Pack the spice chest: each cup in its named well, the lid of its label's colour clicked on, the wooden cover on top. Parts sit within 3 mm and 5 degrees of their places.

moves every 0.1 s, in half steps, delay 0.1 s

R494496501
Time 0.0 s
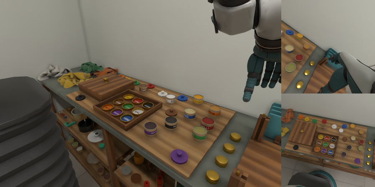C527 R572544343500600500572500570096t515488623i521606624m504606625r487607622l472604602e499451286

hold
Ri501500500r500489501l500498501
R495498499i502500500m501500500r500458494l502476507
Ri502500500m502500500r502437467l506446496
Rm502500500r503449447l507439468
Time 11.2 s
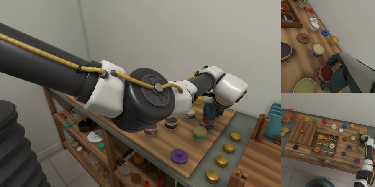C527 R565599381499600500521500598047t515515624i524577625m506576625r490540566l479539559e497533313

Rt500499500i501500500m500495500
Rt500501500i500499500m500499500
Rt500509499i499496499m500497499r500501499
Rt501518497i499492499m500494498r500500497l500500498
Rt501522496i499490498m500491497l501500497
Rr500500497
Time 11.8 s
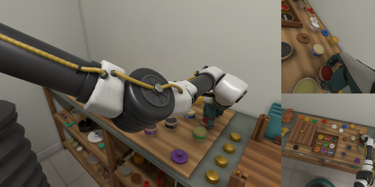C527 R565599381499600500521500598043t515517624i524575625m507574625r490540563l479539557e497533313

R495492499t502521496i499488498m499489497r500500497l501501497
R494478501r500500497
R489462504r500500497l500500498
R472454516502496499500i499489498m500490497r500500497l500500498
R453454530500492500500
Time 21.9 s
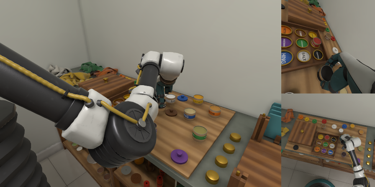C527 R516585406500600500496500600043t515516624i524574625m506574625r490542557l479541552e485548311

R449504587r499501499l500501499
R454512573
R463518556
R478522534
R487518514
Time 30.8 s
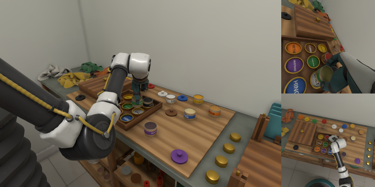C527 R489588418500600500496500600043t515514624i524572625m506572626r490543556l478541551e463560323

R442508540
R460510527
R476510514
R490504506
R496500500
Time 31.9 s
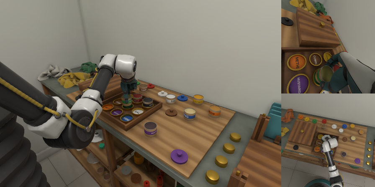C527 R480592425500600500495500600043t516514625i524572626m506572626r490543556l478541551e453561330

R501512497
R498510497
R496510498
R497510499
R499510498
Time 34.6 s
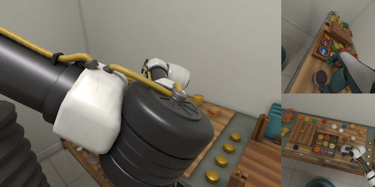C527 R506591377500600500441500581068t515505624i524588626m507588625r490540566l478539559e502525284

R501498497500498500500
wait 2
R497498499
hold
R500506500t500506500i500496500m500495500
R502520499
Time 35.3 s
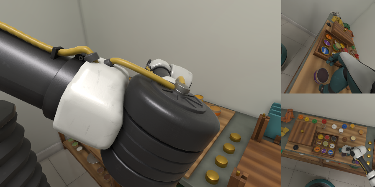C527 R506591376499600500441500580068t515506624i524588626m507588625r490540566l478539559e501525284

R500530500t500506500i500496500m500495500
R498530501t500505500i500495500m500495500
R497522499t500504500m500495500
R497512499t500504500i500495500m500495500
R498506501t500504500i500495500m500495500
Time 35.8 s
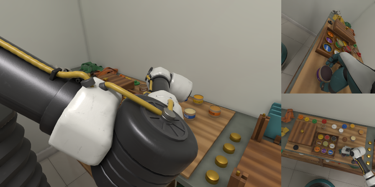C527 R507598376499600500441500580051t515514624i524581626m506580625r490540566l478539559e497533285

Rt500504500i500495500m500495500
R497498499t499499500i500494500m500495500
Rt499500500i500499500m500499500
Rt500509499i499497499m500497499r500500499l501500499
Rt502518497i499494498m500495498r500500497l501500497
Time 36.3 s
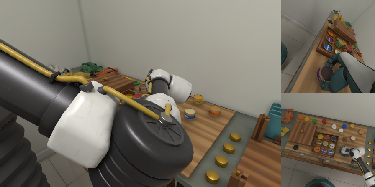C527 R507599376499600500441500580045t515516624i524576625m506575625r490540565l479539559e497533285

Rt502522496i499491498m500492497
Rr500500497
Ri499489499m499490498r500500497l501501498
Rl501501498
Rr500500497l500500498
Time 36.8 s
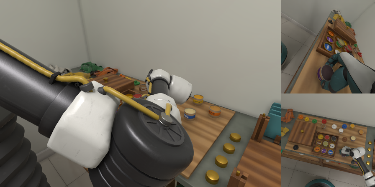C527 R507599376499600500441500580043t515517624i524576625m506575625r491540561l479540555e497533285

R498498501r500500497l500500498
hold
Rt501520496r499501498l500501498
R498498501
hold
R497494502r500501499l500501499
R495480503
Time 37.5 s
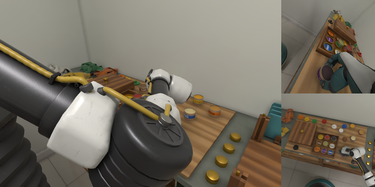C527 R506598377499600500441500581043t515517624i524576626m506575625r490541557l478541552e497533285

R491462508
R475452521r500501499
R455452538
R434462554
R422472566
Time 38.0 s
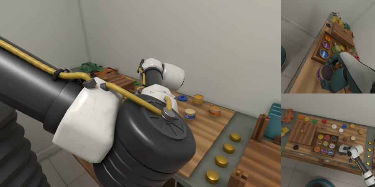C527 R498589384499600500441500580043t515517624i524576626m506575625r490542556l478542551e496536289

R417484573
R416490574
R416496571
R419500568
R428506560
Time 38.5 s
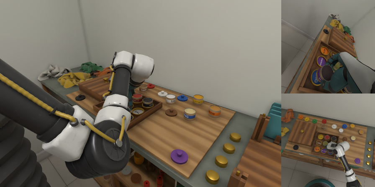C527 R477587403499600500441500580043t515517624i524576626m506575625r490542556l478542551e471558312

R440510548
R462512531
R478512517
R490506506
hold
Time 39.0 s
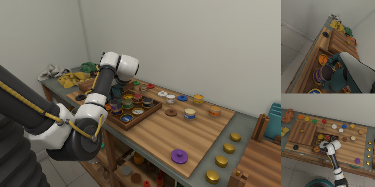C527 R468591411499600500441500580043t515517624i524576626m506575625r490542556l478542551e458562321

hold
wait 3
R499498498
hold
hold
R499496498
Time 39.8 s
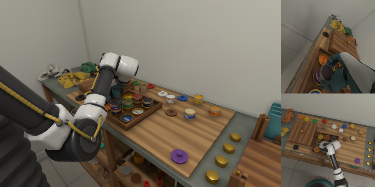C527 R468591411499600500441500580043t515517624i524576626m506575625r490542556l478542551e458562321

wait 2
R499504498
R500510500
R500516500
R497516499
R497516499
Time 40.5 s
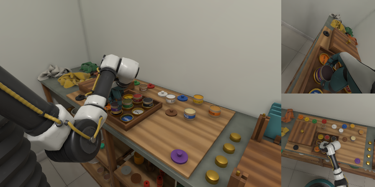C527 R468594411499600500441500581043t515517624i524576626m506575625r490542556l478542551e458563321

R497514499
hold
R497500499
hold
hold
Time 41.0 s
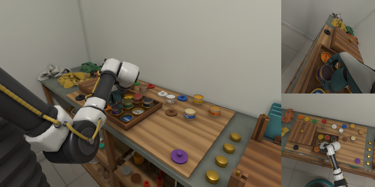C527 R468597411499600500441500580043t515517624i524575626m506575625r490542556l478542551e457563320

R497496499t501515497i499492498m501493498r500501500
Rt500505500i500497500m500497500
R499494498t500499500i500501500m500501500r500499500
R499490498t500497500i500503500m499503500r500499500
R497476499t500496500i500505500m500505500
R499462498500502500500t500489500i500513500m500513500r500500503l500499501
R511456491500510500500t500491500i500510500m500510500r500499504l500498505
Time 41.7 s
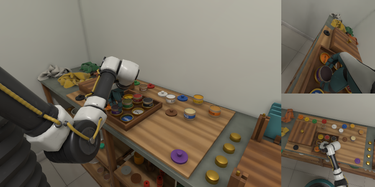C527 R469592411499600500442499581062t515509624i524585626m506585626r490541558l478541552e458563321

R527458482500518500500t500494500m500506500r500499507l500499504
R539468475499526498500t500499500i499500500l500499503
R544478472499530498500r500500504l500500502
R546484471500532500500
R546488471500532500500r500500502l501500502
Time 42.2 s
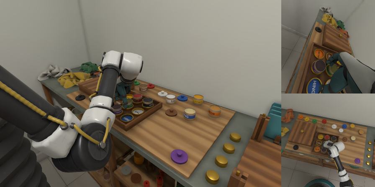C527 R480585404500600500464500593067t515506624i523588626m506588625r490540565l478540557e469560311

R546492471500532500500
R547494473500534500500l500500502
R547494473500534500500
R546494471500532500500l500500501
R546496471499532498500l501499501
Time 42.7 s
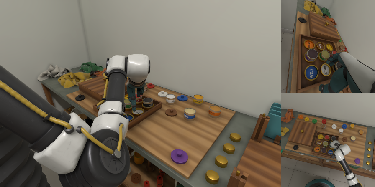C527 R493584396499600500494500600067t515506624i523587626m506588625r490540566l478540559e479554298

R544496472499530498500
R536498479500526500500
R526498485500520500500
R513498490
hold
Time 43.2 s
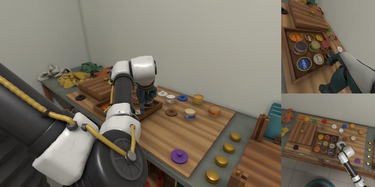C527 R500584392499600500512500599067t515506624i523587626m506588625r490540566l479539560e485549290

hold
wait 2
R498498501
R497498502
R497498502
hold
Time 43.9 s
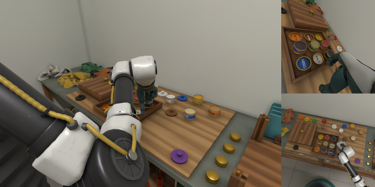C527 R500584392499600500511500599067t515506624i523587626m506588625r490540566l479539560e485549290

hold
B501496505
B505486519
B511473536
B516463551
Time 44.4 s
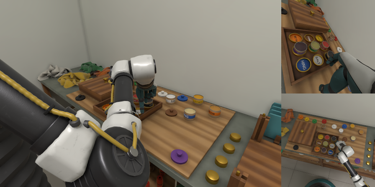C527 R499583397500600500507500600067t515506624i523587626m506588625r490540566l479539560e492549297

B518458557
B518458557
B514466547
B509478531
B503492512
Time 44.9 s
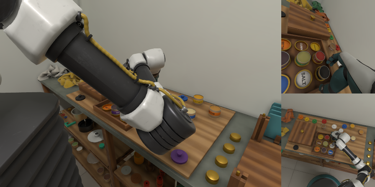C527 R504586425499600499487501599067t515506624i523587626m506588625r490540566l479539560e511549322

hold
hold
hold
hold
hold
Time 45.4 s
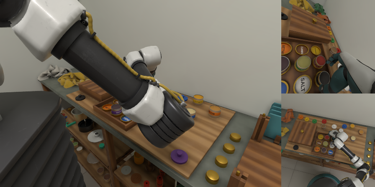C527 R501584424500600500487500599067t515506624i523587626m506588625r490540566l479539560e512549322

hold
hold
hold
hold
R500498500
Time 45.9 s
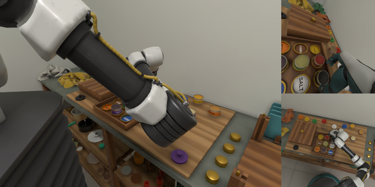C527 R502584424500600500487500599067t515506624i523587626m506588625r490540566l479539560e512549322

R515498505
R529498511502502499500
R546496515502504499500
R558496520500506500500
R570496524500506500500
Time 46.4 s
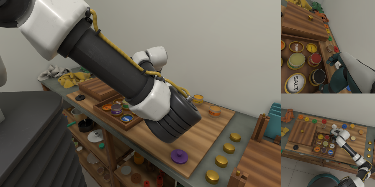C527 R510585427500600500489500599067t515506624i523587626m506588625r490540566l479539560e516544324

R576498528500506500500
R581500527499508498500
R579504528501508497500
R566512522502506499500
R548520516
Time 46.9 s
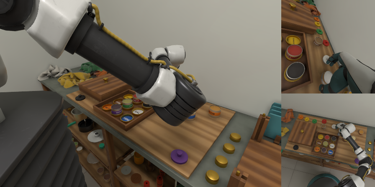C527 R532586434500600500496500600067t515506624i523587626m506588625r490540566l479539560e518541332

R528522509
R511520503499502498500
R502510499
hold
R497496499502500499500
